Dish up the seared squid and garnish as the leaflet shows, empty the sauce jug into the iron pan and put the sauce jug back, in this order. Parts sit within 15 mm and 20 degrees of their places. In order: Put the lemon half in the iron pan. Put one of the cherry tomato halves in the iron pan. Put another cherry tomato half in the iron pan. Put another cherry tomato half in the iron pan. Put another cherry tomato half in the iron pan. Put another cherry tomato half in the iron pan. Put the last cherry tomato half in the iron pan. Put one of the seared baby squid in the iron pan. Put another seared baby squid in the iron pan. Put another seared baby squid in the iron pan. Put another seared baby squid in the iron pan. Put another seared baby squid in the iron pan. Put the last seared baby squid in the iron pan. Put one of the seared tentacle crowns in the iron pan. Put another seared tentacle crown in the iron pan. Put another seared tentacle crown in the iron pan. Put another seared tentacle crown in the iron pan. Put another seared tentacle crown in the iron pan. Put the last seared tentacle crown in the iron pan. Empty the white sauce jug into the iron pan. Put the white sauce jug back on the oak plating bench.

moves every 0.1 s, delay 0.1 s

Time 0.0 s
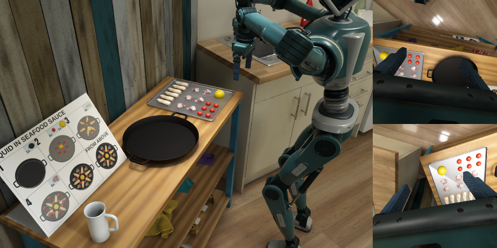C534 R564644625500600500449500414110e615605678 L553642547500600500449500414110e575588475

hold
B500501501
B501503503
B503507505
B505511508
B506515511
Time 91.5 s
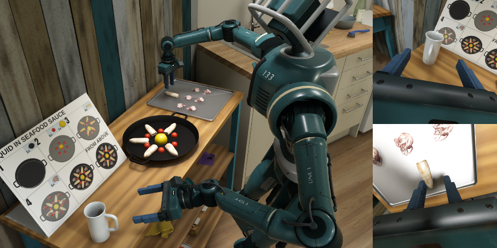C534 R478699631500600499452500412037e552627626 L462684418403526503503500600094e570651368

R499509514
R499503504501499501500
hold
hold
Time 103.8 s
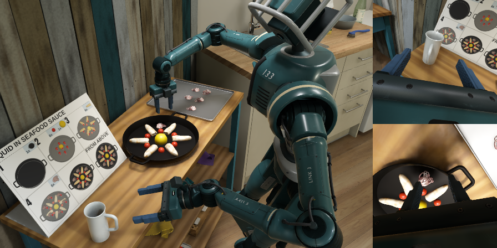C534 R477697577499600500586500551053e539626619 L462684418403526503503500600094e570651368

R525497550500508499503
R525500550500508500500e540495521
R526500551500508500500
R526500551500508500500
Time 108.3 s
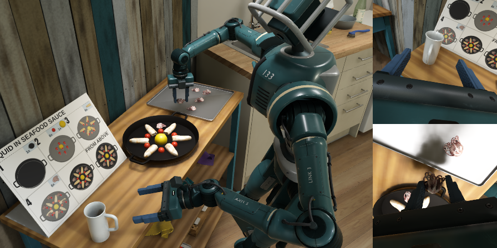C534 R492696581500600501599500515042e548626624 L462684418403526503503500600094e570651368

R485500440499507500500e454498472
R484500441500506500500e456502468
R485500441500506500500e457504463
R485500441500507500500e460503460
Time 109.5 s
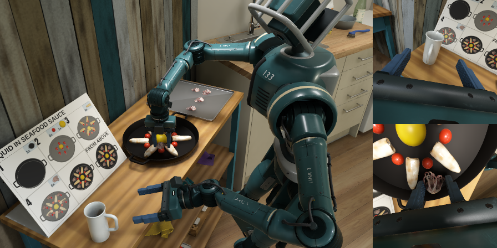C534 R475706509500600501599500489042e508635573 L462684418403526503503500600094e570651368

R500523501499500500500
R500513501499500500511e501503500
R500505501
hold
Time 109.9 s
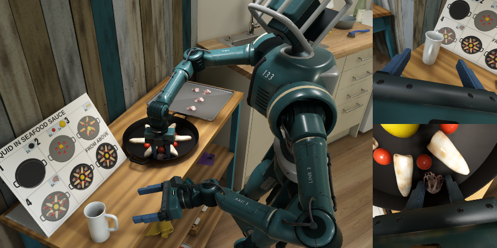C534 R474714508500600500599500489049e509638572 L462684418403526503503500600094e570651368

hold
hold
hold
R499488501
R500475502
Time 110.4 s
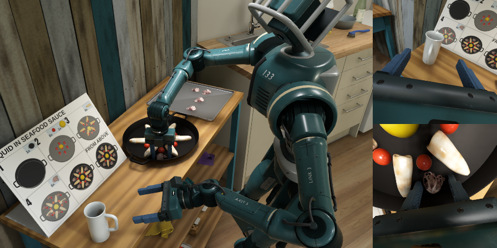C534 R475714508500600500599500490053e509637573 L462684418403526503503500600094e570651368

R504464510
R509463522500501500500
R513470537500503500500
R517481548500504499503e519487546
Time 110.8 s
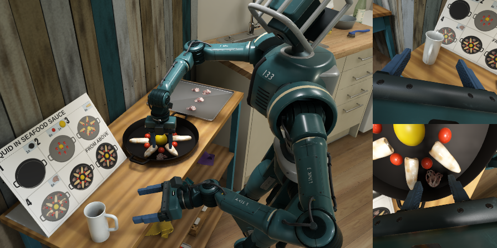C534 R477699515499600500599501488053e511629584 L462684418403526503503500600094e570651368

R518492552500504499500e524491547
R519498554500505499500e529495547
R519501554500505500500e533496545
R519500555501505500500
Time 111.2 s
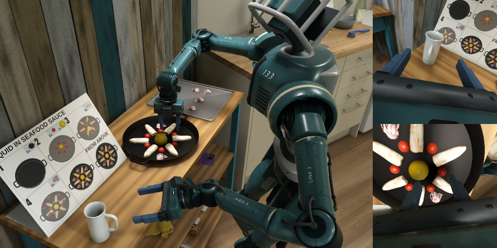C534 R484696538500600499598500481056e524626605 L462684418403526503503500600094e570651368

R520500555501505499500
R520501555500505499503
R519501554500505499500
R519500554500505500500
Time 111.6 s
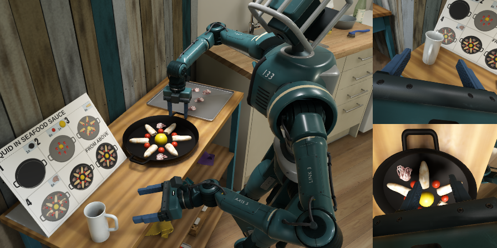C534 R492696562500600499597500474059e542626621 L462684418403526503503500600094e570651368

R520500554501505500500
R520501554501505499500
R518503551500505499500
R516505549500504500500
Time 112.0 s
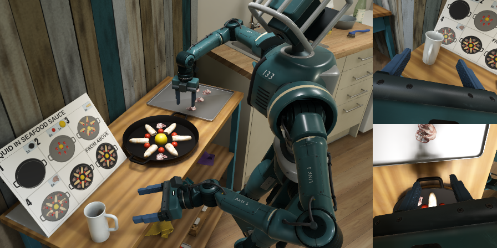C534 R500696582500600500595500468059e558626628 L462684418403526503503500600094e570651368

R513510539
R509514526500501500500
R505510514
hold
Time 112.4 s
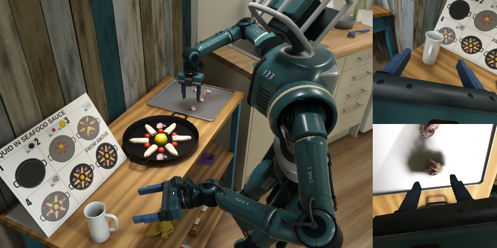C534 R506701600500600499593500464059e572626632 L462684418403526503503500600094e570651368

hold
hold
R499512500
R499524501
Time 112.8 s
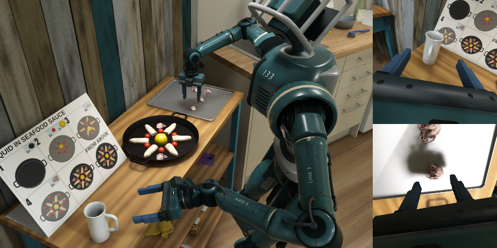C534 R506701600500600499593500464059e571627632 L462684418403526503503500600094e570651368

R500528501
R500524501
R500518500
R500513500e493500499
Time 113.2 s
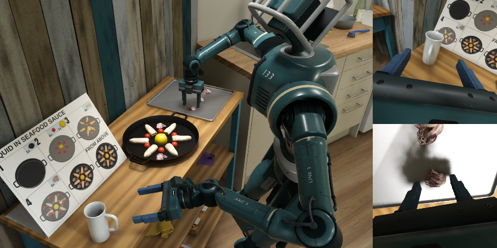C534 R506713601500600499593499464059e568629631 L462684418403526503503500600094e570651368

R500506500
hold
R500501500500500500480
hold
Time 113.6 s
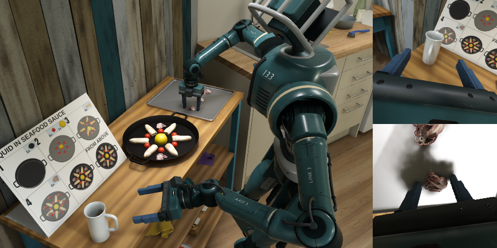C534 R506715601500600500593500464059e568628631 L462684418403526503503500600094e570651368

hold
hold
hold
hold
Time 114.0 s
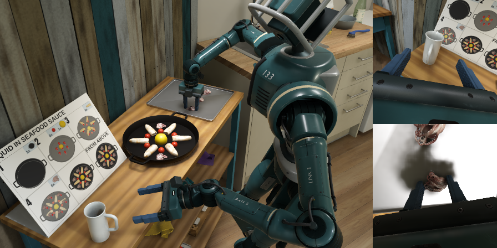C534 R505715601500600500593500464046e568628631 L462684418403526503503500600094e570651368

hold
R501501500500500499490
hold
hold
R501501500500500500500
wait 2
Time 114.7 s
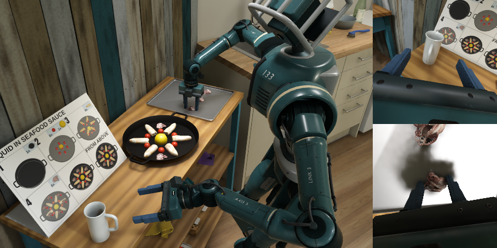C534 R506715601500600500593500464045e568628631 L462684418403526503503500600094e570651368

hold
R500488500
R498473498
R490463491500503500500
R480462483500507500500
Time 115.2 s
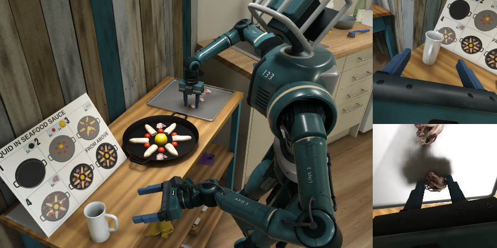C534 R505707600500600500593500463045e569627631 L462684418403526503503500600094e570651368

R468470473500517500500
R460482466500526499500
R456492462500530499500e446497480
R455498460500531500500e447499475
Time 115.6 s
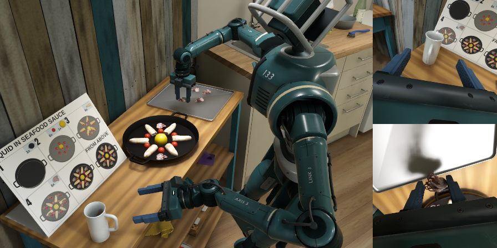C534 R491696588501600500578499438045e550625625 L462684418403526503503500600094e570651368

R456500461501531501500e450500471
R456500460500532501500
R454500460500532501500
R455501461500531501500
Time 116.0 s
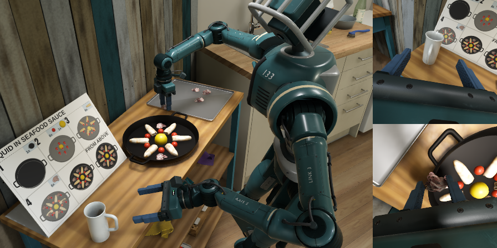C534 R471696570501600500541500409045e529626611 L462684418403526503503500600094e570651368

R456504462500531501500
R457510463500530501500
R463521468500523501500e472512453
R472531476500513501500e480516459
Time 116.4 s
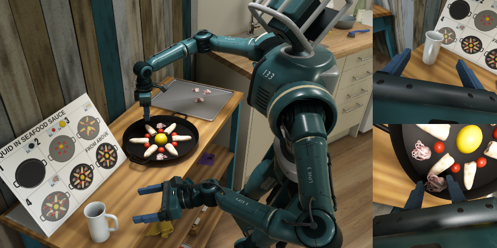C534 R453699553501600500498500400045e514630590 L462684418403526503503500600094e570651368

R484534488500506501500
R495532497
R500522501
R500513501500500500511
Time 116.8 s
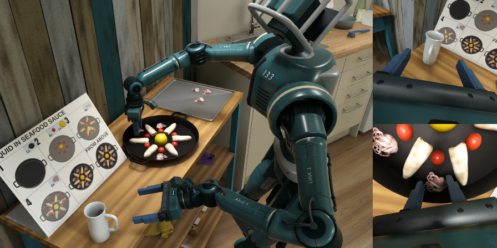C534 R447712548500600500489500401045e512637582 L462684418403526503503500600094e570651368

hold
R500502500
hold
hold
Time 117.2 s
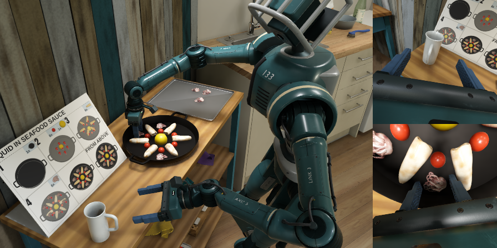C534 R447714548500600500489500401056e512638581 L462684418403526503503500600094e570651368

hold
hold
hold
R501500501
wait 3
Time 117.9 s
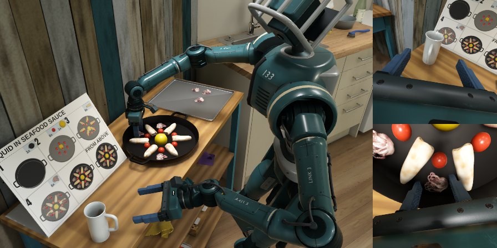C534 R447714548500600500489500401056e512638582 L462684418403526503503500600094e570651368

R500487500
R501472502
R508463512
R516463524500499500500e515476535
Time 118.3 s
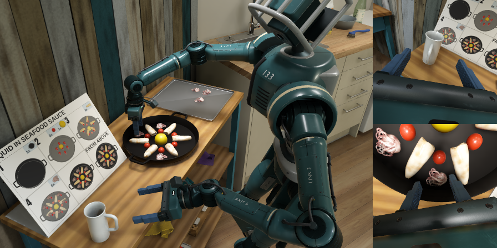C534 R449704550500600500490500401056e513633587 L462684418403526503503500600094e570651368

R524472537500497500500e521479542
R531483546500496500500
R534494549500495499500
R535498551500495499500
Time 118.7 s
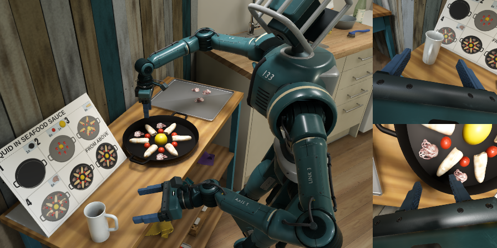C534 R461696569499600500495500400056e525627606 L462684418403526503503500600094e570651368

R535500552500495499500
R534500551500495500500e541497533
R535501551500495500500e544495530
R534501550500495499500
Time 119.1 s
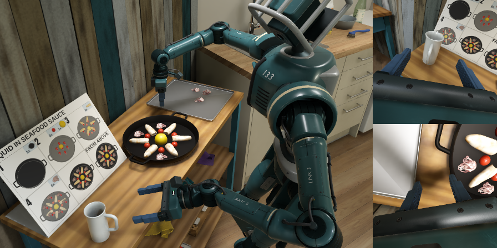C534 R475696591499600500503500400056e543626622 L462684418403526503503500600094e570651368

R534500551500495499500
R534500551500495500500
R534500551500495500500
R534500550500495499500
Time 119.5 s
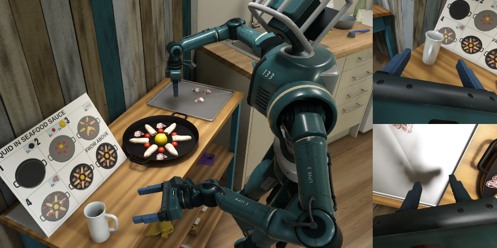C534 R490696614499600500510500401056e563626630 L462684418403526503503500600094e570651368

R533500550500495499500
R534501551500495500500
R534503550500496500500
R531505546500497500500
